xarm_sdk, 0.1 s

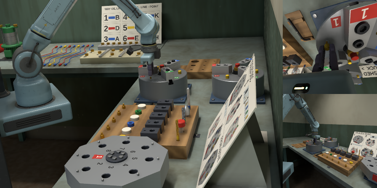R 525 -173 121, 0 0 -100, 64 77 0, 13. Base. Camera -165 -1643 622, 37 86 -35, 90 -43 -9
arm.set_servo_cartesian([525.4, -173.0, 120.8, 179.8, 0.1, 140.4])
arm.set_gripper_position(150)
base.move(0.0, 0.0, 0.0)

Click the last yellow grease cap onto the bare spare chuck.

arm.set_servo_cartesian([523.4, -173.4, 116.7, 178.9, -0.2, 141.0])
arm.set_gripper_position(0)
